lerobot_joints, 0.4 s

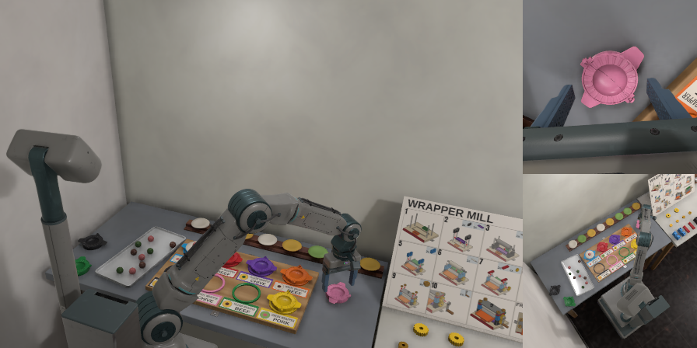R joints 44 39 -2 80 1 62 -86, 480 -418 47, 0 0 -100, -64 77 0, 88. Torso joints 481. Base. Camera -743 -559 1071, 84 29 -46, 34 -94 3
{"j1.pos": 43.8, "j2.pos": 38.7, "j3.pos": -1.8, "j4.pos": 79.7, "j5.pos": 1.2, "j6.pos": 61.7, "j7.pos": -85.7, "grip.pos": 80, "t1.pos": 480.7, "forward.pos": 0.0, "left.pos": 0.0, "turn_left.pos": 0.0}

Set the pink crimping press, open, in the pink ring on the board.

{"j1.pos": 43.8, "j2.pos": 40.4, "j3.pos": -1.7, "j4.pos": 81.3, "j5.pos": 1.2, "j6.pos": 58.5, "j7.pos": -85.8, "grip.pos": 80, "t1.pos": 480.7, "forward.pos": 0.0, "left.pos": 0.0, "turn_left.pos": 0.0}
